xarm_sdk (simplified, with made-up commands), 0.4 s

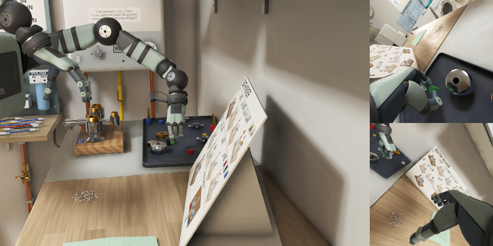R 403 -210 248, 0 0 -100, 100 0 0, 81, tips 13 -10 103, 18 89 104, 3 90 105, -11 90 102. L 590 108 41, 1 0 -100, -11 99 0, 5, tips 15 -26 90, 15 -50 92, 5 -37 54, -8 -34 49. Base. Camera 804 -1101 433, -14 96 -26, 99 14 -2
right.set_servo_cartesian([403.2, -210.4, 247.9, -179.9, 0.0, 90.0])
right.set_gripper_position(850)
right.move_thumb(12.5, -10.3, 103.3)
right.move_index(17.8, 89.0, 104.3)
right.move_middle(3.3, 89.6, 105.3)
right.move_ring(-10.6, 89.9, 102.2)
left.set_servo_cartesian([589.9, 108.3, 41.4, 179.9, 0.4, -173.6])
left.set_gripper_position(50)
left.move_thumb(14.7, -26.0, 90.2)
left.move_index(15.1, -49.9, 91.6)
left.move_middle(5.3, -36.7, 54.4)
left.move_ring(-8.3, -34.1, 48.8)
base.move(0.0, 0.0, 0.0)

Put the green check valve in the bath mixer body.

right.set_servo_cartesian([402.1, -210.4, 248.3, -180.0, 0.0, 90.0])
left.set_servo_cartesian([504.6, 160.6, 78.0, 179.7, 0.1, -168.0])
left.set_gripper_position(0)
left.move_thumb(15.0, -29.3, 89.2)
left.move_index(16.1, -47.1, 90.6)
left.move_middle(5.3, -37.3, 55.5)
left.move_ring(-8.3, -35.3, 49.7)
base.move(-0.1, -0.2, 0.0)
